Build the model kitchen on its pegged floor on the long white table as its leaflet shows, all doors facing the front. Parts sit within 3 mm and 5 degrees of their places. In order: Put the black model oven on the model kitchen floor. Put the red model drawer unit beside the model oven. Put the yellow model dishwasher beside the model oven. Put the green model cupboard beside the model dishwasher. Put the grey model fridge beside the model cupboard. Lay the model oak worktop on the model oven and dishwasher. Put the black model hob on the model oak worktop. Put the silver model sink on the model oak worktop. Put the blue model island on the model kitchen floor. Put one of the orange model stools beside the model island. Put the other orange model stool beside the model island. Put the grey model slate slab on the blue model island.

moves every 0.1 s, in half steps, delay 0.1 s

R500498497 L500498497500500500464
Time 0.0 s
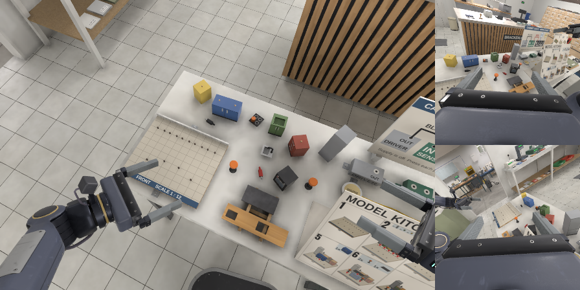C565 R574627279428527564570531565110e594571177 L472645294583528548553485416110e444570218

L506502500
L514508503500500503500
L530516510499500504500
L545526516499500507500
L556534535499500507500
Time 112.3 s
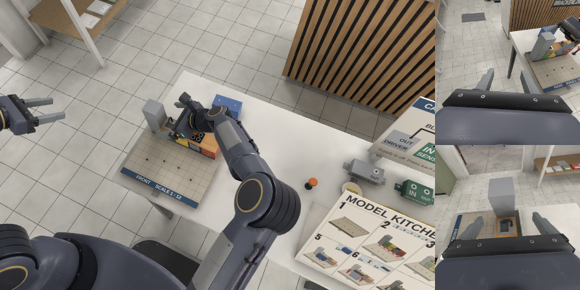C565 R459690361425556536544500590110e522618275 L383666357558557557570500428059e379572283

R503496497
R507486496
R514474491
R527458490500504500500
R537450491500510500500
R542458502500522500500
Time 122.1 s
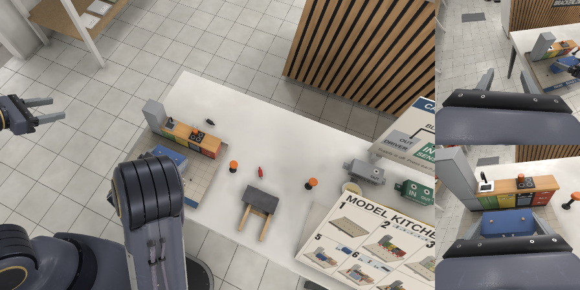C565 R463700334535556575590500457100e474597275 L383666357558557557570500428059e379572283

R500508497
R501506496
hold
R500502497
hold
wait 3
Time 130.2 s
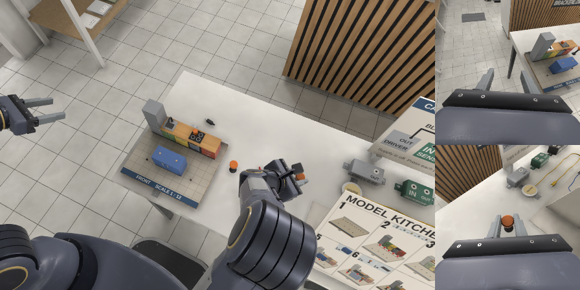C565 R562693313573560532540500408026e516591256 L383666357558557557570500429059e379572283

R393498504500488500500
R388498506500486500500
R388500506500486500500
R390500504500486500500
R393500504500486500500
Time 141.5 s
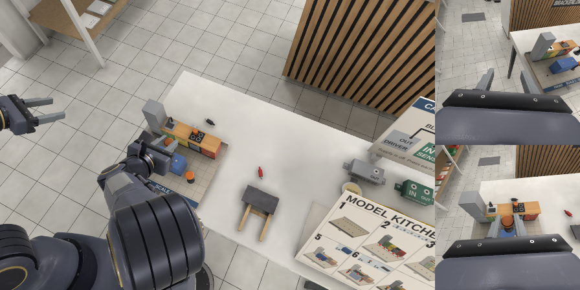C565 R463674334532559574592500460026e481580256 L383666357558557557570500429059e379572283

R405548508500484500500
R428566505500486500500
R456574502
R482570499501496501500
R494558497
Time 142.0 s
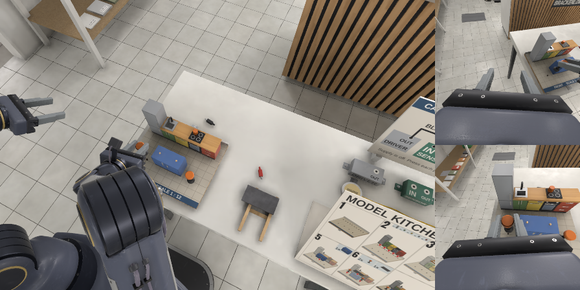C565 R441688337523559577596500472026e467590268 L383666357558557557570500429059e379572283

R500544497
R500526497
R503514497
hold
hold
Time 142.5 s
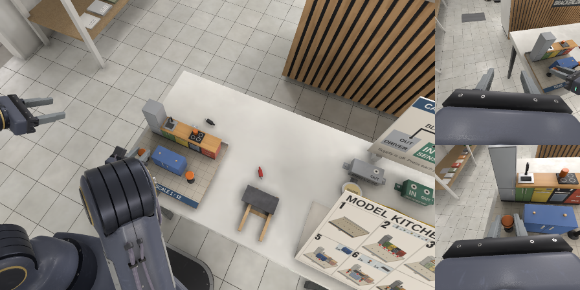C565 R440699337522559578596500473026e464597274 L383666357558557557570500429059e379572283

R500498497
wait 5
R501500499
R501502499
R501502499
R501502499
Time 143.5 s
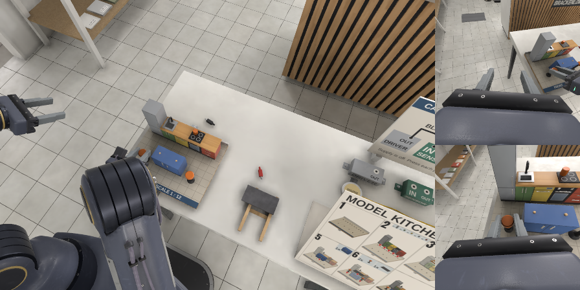C565 R440700337522559578596500473026e464597274 L383666357558557557570500428059e379572283

R501506499
R501508499
R500508497
R500506497
R500506497
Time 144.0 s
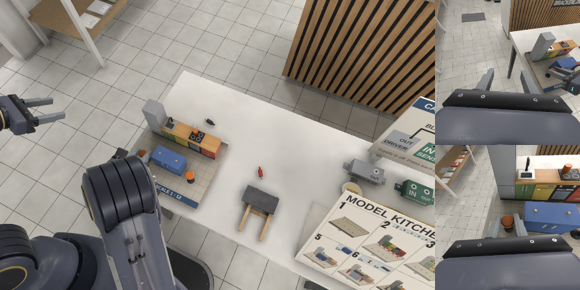C565 R440702337522559578596500473026e463599275 L383666357558557557570500428059e379572283

hold
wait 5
R503500497500500500514
hold
hold
R501500499
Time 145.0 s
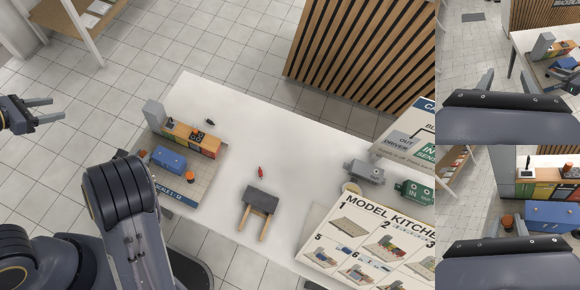C565 R440702337522559578596500473038e463599276 L383666357558557557570500429059e379572283

hold
hold
R500492494
R498482490
R497464483
R498444473500502500500
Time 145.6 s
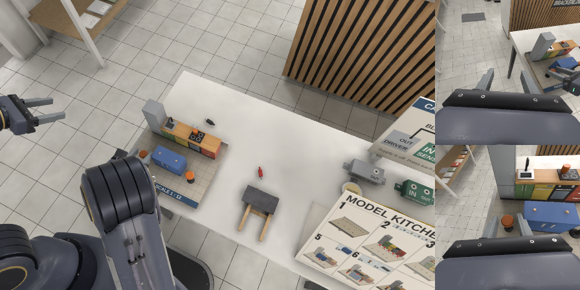C565 R440700336522559578596500473040e463598275 L383666357558557557570500428059e379572283

R515438464500512500500e509450456
R543448464500526500500
R566464467500534500500
R575478472497538500500
R579486474497540500500
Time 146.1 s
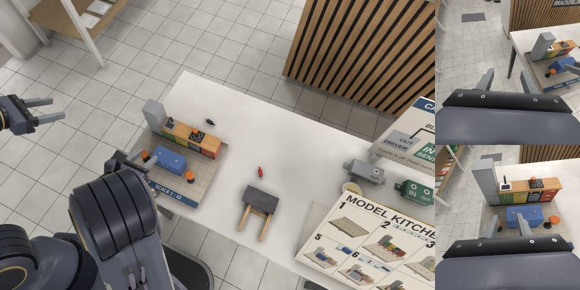C565 R449688328536559572589500455040e466588266 L383666357559557557570500428059e379572283

R577490475500540500500
R575494475500538500500
R576494476500540500500
R573496476500540500500
R573496476499540501500
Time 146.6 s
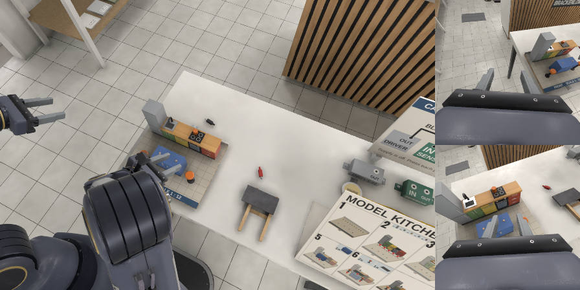C565 R470686322559560554567500426040e472586264 L383666357558557557570500428059e379572283

R573496476499538501500
R575496475500538500500
R573496474500538500500
R570496474499538501500
R570496474499538501500
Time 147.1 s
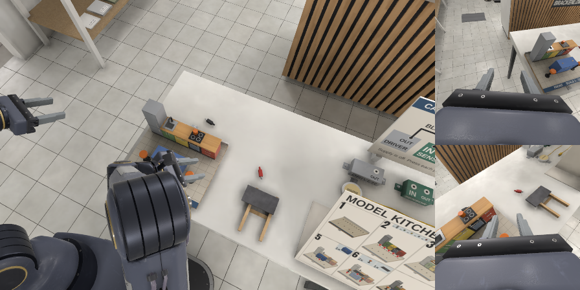C565 R489685316573561530538500407040e478586265 L383666357558557557570500428059e379572283

R572500475500540500500
R572502475500540500500
R570506474500538500500
R568512474501538501500
R569518472501538501500
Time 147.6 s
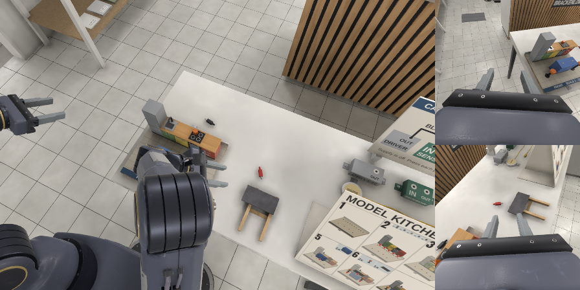C565 R508686309579562502502500400040e485587266 L383666357558557557570500428059e379572283

R568526474500538500500
R566534475500538500500
R562546477500536503500
R553552480501530501500
R542554482500524500500
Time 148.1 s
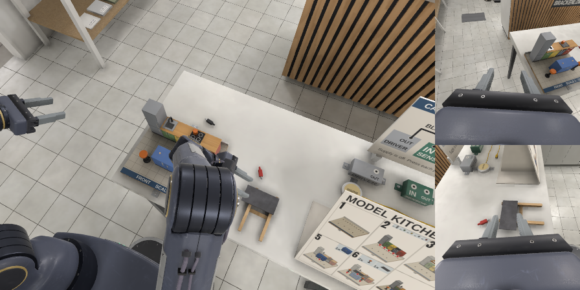C565 R525695303574563475468500405040e494594272 L383666357558557557570500429059e379572283

R528550488500516500500
R518538493501510501500
R513524493501506501500
R507512496500504500500
hold
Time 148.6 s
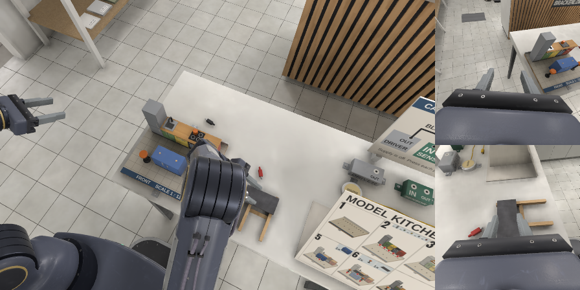C565 R531706301570563467457500410040e498603277 L383666357558557557570500428059e379572283

hold
hold
hold
hold
R500500497500500500530
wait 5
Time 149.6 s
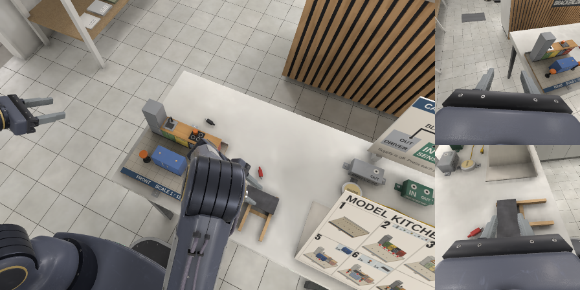C565 R531706301570563466457500410052e498604278 L383666357558557557570500428059e379572283

hold
hold
R503502497
R507506496
R513514493
R517520488501498501500
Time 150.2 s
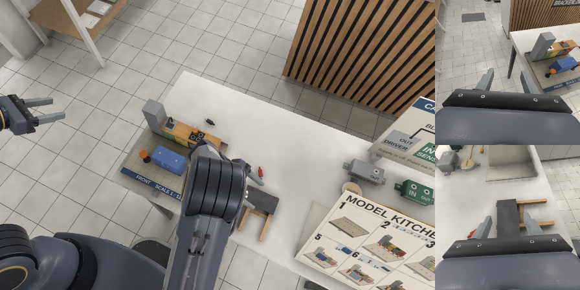C565 R532707301570563466457500410070e498604278 L383666357558557557570500428059e379572283

R520522488
R517518491
R513514493
R508508494
R504504496
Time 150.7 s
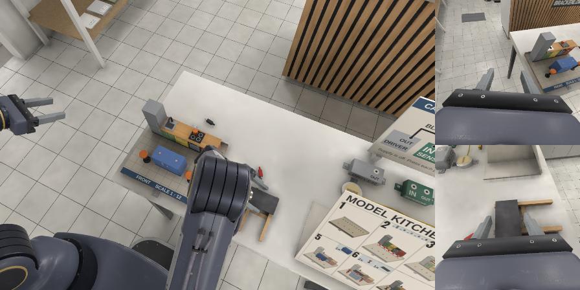C565 R536712299570563467457500410070e500607279 L383666357558557557570500428059e379572283

hold
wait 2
R499500499500500500474
hold
hold
R501498499
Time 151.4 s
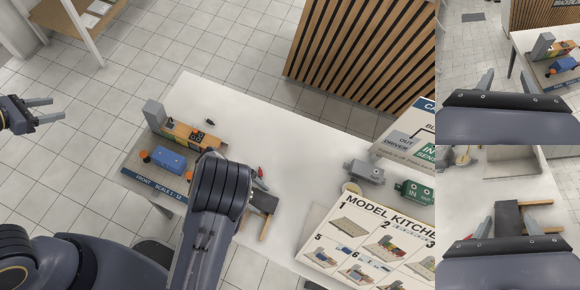C565 R536713299570563467457500410070e501608279 L383666357558557557570500428059e379572283

hold
hold
R500494497
R500482497
R500462497
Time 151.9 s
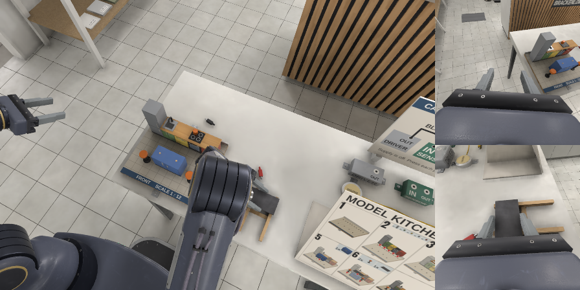C565 R536712299570563467457500410055e501607279 L383666357558557557570500428059e379572283

R500438500
R494418506500492500500
R487412516500480500500
R480420523499470499500
R476438527500464497500
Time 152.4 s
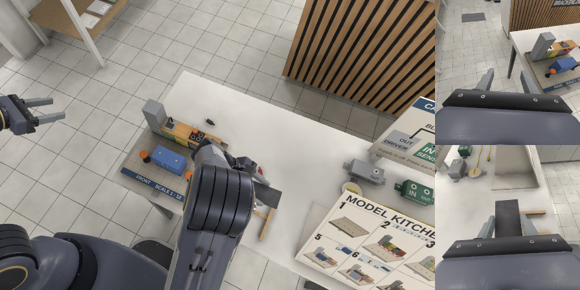C565 R535696301572564472464500407055e500595270 L383666357558557557570500428059e379572283

R475458529501462499500
R475470529500462500500
R474478530500462500500
R474482530500462500500
R472484529500462500500
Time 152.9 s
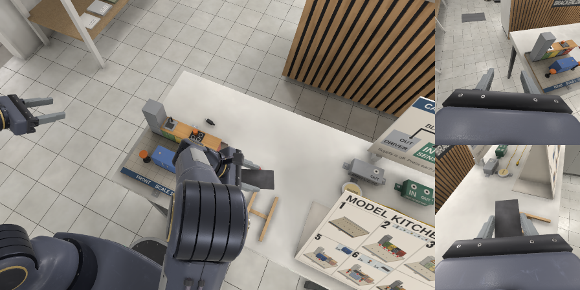C565 R528684309578563498498500400055e496586262 L383666357558557557570500428059e379572283

R472488529501462501500
R472490529501462501500
R471492527500462500500
R469494526500462500500
R469496526500462500500
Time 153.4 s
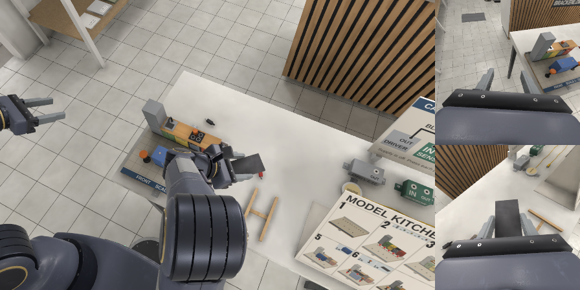C565 R520681317573563526533500406055e495582257 L383666357558557557570500428059e379572283

R471498524500462500500
R468498524501460501500
R468498522501460501500
R469498520500462500500
R466498520500462500500
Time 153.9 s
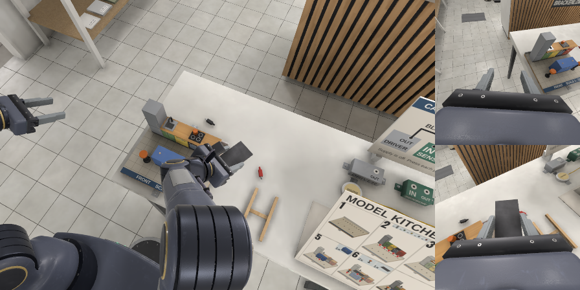C565 R512681324559563550564500423055e496580253 L383666357558557557570500428059e379572283

R466498517500462500500
R466498515500460500500
R465498513501462501500
R466498512501462501500
R465500510500462500500
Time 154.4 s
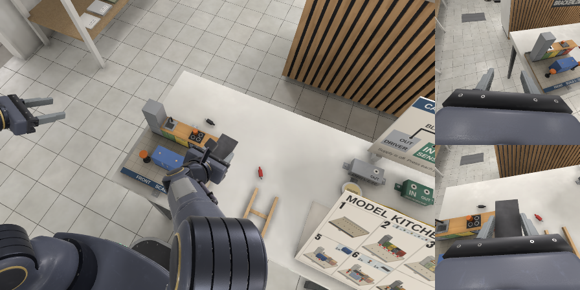C565 R503681330538563567587500451055e500579250 L383666357558557557570500428059e379572283

R463498509500462500500
R463498506500462500500
R465498505501460501500
R465498502501460501500
R465498502500462500500
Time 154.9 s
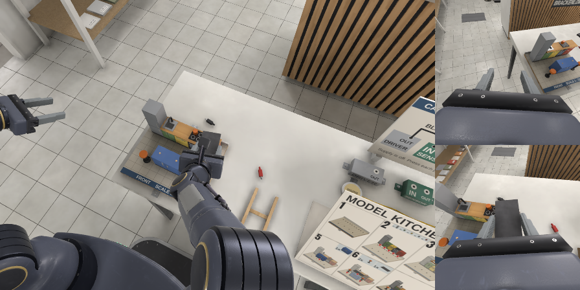C565 R493681332512563577599500484055e507580247 L383666357559557557570500428059e379572283

R463498500500462500500
R463498498501462501500
R465500496501462501500
R465500496500460500500
R465500496500462500500
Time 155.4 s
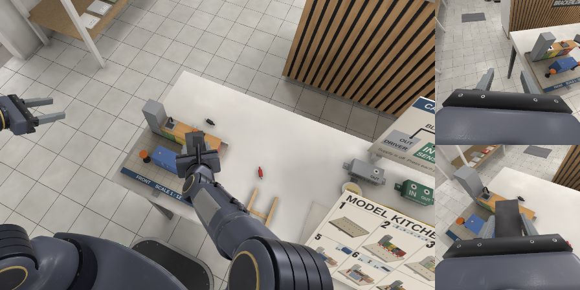C565 R483681333485563576598500520055e518584244 L383666357559557557570500428059e379572283

R463500495500462500500
R463502495501462501500
R463502495501460501500
R465502493500460500500
R465504493500462500500
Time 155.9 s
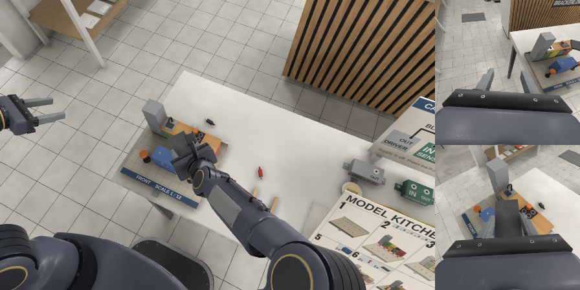C565 R473682332459563566585500553055e531594244 L383666357558557557570500428059e379572283

R465506493499462501500
R466508495499462501500
R466512495501462501500
R467516496501466501500
R473518499500470500500e515554531
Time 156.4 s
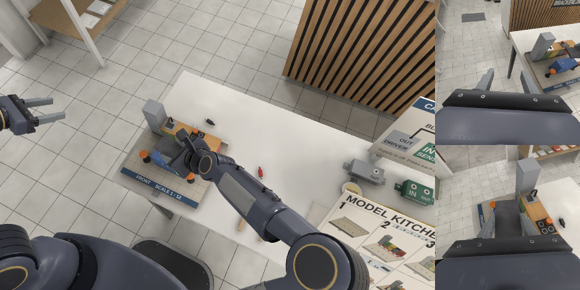C565 R464684331438563547560500580055e540607249 L383666357558557557570500428059e379572283

R479524499500474500500e510550530
R487532499500484500500e506542525
R491532497500492500500
R496524499
R499514499
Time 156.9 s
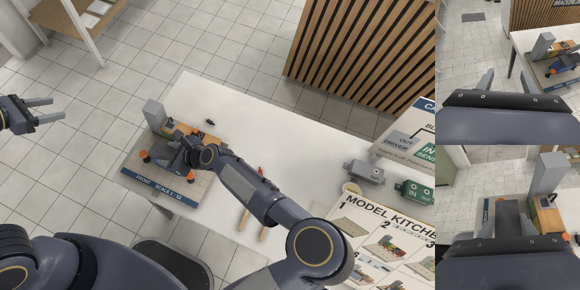C565 R459691331430563534544501590055e542619255 L383666357558557557570500429059e379572283

hold
hold
hold
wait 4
R501500499500498500500
R503502497
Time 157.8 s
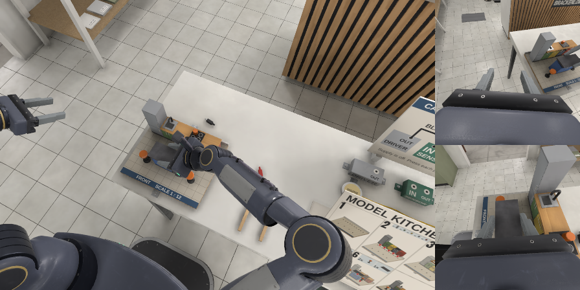C565 R459693331430563534544500590055e542620256 L383666357558557557570500428059e379572283

R503504497500498500500
hold
R501502499
R501506499
R501508499
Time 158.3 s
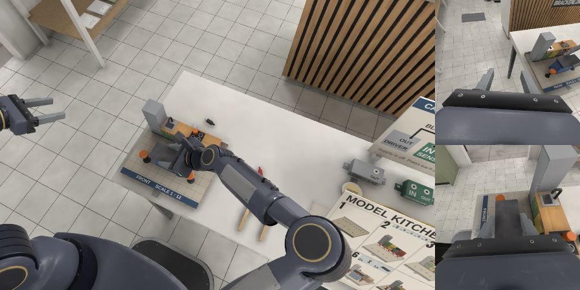C565 R459695331430563533543501591055e543621256 L383666357558557557570500428059e379572283

R500508497
hold
R501506499
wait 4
R500498497
hold
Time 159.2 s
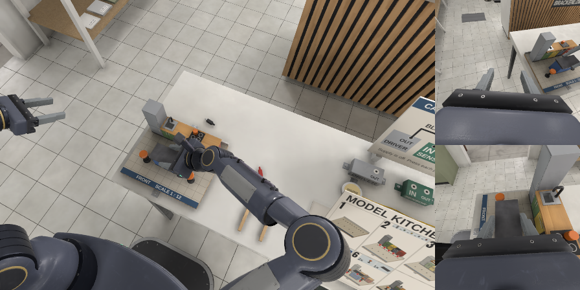C565 R459696331430563533543500590055e543622257 L383666357558557557570500429059e379572284

hold
hold
R500498497500500500521
hold
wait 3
R500500500
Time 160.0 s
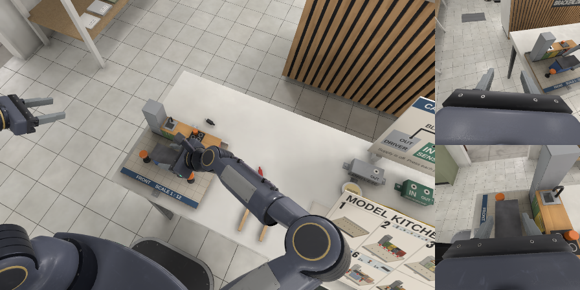C565 R459696331430563533543501590071e543622257 L383666357558557557570500428059e379572283

R501498499
R508490494
R518478490
R531460483
R542442477
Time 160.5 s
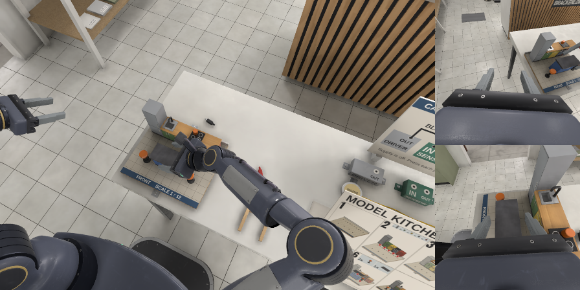C565 R461694330430563533543501590076e543621255 L383666357558557557570500428059e379572283

R553428474
R558426472
R553432474e513472438
R545442477
R535454481
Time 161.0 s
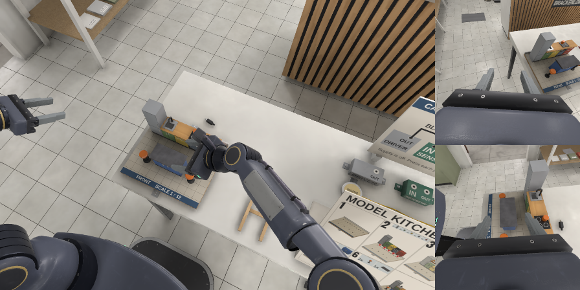C565 R475676324430563533543500590076e547611238 L383666357559557557570500428059e379572284

R525464486
R517476491
R508486494
hold
hold
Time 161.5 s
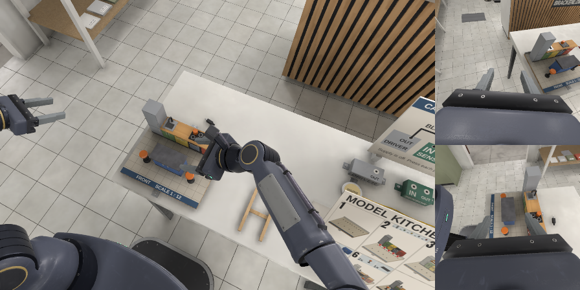C565 R481668321430563533543500590076e547607231 L383666357558557557570500428059e379572284

hold
hold
hold
hold
R500500500
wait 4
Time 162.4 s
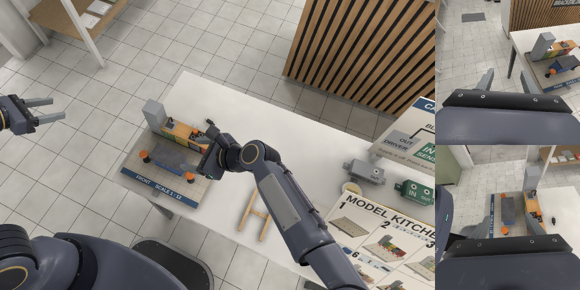C565 R481668321430563533543501590076e547607231 L383666357558557557570500428059e379572283

hold
hold
hold
hold
hold
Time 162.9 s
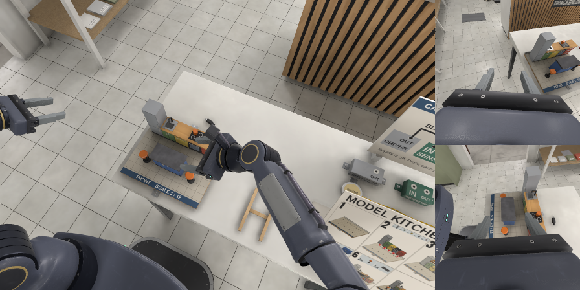C565 R481668321430563533543501590076e547607231 L383666357558557557570500428059e379572283

done
